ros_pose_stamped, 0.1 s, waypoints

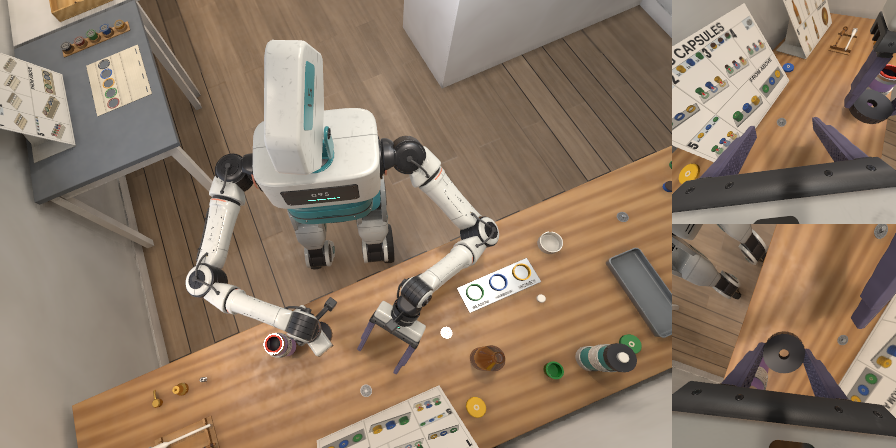R 488 -55 191, 0 0 -100, 83 55 0, 70. L 561 114 206, 55 -42 -73, -58 -82 3, 104. Base. Camera 584 133 1389, -34 -9 -94, 6 99 -12
right_pose: {position: {x: 0.4878, y: -0.0551, z: 0.1907}, orientation: {x: 0.472, y: 0.882, z: -0.001, w: 0.002}}
right_gripper: {position: 0.0704}
left_pose: {position: {x: 0.5607, y: 0.1140, z: 0.2062}, orientation: {x: 0.887, y: -0.276, z: 0.347, w: 0.128}}
left_gripper: {position: 0.1040}
base: {forward: 0.0000, left: 0.0000, turn_left: 0.000}

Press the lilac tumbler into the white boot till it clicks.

right_pose: {position: {x: 0.5159, y: -0.1452, z: 0.2242}, orientation: {x: 0.375, y: 0.927, z: -0.001, w: 0.000}}
right_gripper: {position: 0.0604}
left_pose: {position: {x: 0.5379, y: 0.0197, z: 0.1630}, orientation: {x: 0.835, y: -0.356, z: 0.377, w: 0.184}}
base: {forward: 0.0001, left: 0.0001, turn_left: 0.000}
